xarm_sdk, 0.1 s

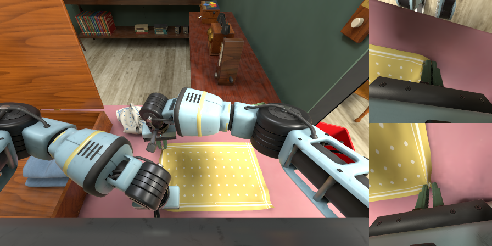R 479 86 14, 0 1 -100, -9 100 1, 10. L 271 68 16, 0 -1 -100, 0 100 -1, 2. Base. Head 0 52. Camera 183 0 537, 62 0 -79, 0 -100 0
right.set_servo_cartesian([479.3, 86.4, 13.7, 179.1, -0.1, -174.6])
right.set_gripper_position(79)
left.set_servo_cartesian([270.5, 68.5, 16.4, -179.6, 0.2, 180.0])
left.set_gripper_position(15)
base.move(0.0, 0.0, 0.0)
head.move(0.0, 52.0)

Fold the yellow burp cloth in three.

right.set_servo_cartesian([479.3, 84.4, 11.7, 179.1, -0.1, -174.6])
right.set_gripper_position(56)
left.set_servo_cartesian([270.8, 68.4, 16.5, -179.6, 0.1, 179.9])
left.set_gripper_position(21)
base.move(0.0, -0.1, 0.0)
